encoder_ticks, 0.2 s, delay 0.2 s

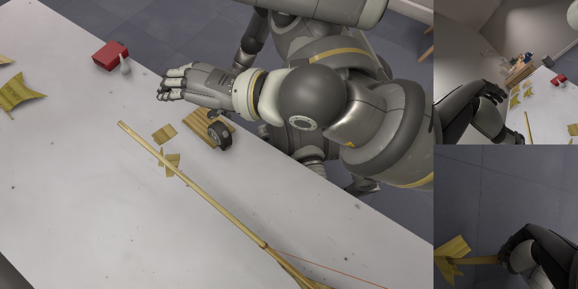R joints 53 25 -58 60 40 -49 117, 403 -149 224, -22 67 -71, -10 -74 -67, 0, tips 13 34 104, 18 42 105, 3 42 105, -10 38 102, -23 40 92. L joints 103 121 -15 129 141 -42 -11, 572 272 1092, 37 -26 -89, -74 50 -45, 66, tips 12 0 104, 18 -79 105, 4 -78 106, -11 -79 102, -23 -80 90. Torso joints 12. Camera 578 566 1466, -8 -48 -87, -99 14 1
2653,2334,1391,2733,2498,1492,3377,0,13,34,104,18,42,105,3,42,105,-10,38,102,-23,40,92,3218,3425,1872,3511,3656,1569,1923,66,12,0,104,18,-79,105,4,-78,106,-11,-79,102,-23,-80,90,12

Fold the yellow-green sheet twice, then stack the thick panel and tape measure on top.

2608,2373,1379,2785,2441,1572,3434,0,16,65,85,14,18,88,5,26,95,-10,38,102,-23,40,92,3219,3425,1872,3510,3656,1569,1923,66,12,0,104,18,-79,105,4,-78,106,-11,-79,102,-23,-80,90,12
